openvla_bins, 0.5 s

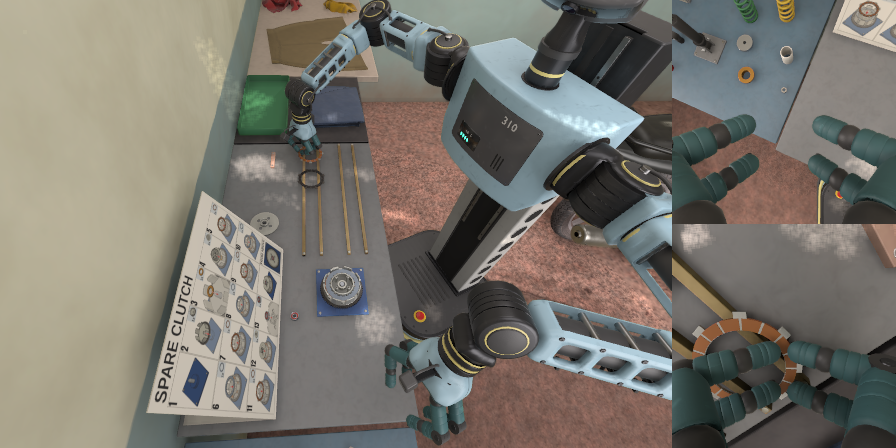R -112 -251 1091, -4 58 81, -78 -52 34, 4, tips 19 -10 109, 19 10 109, -19 10 109, -19 -10 109. L 108 276 490, -39 75 54, -43 -67 61, 41, tips 19 28 113, 19 -28 113, -19 -28 113, -19 28 113. Base. Camera 1450, 4 -58 -81

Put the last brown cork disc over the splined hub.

132 129 102 128 120 134 0 128 128 128 128 128 128 128 128 128 128 127 129 128 128 128 128 128 128 93 128 128 128 128 128 128 128 128 128 128 128 128 128 128 128
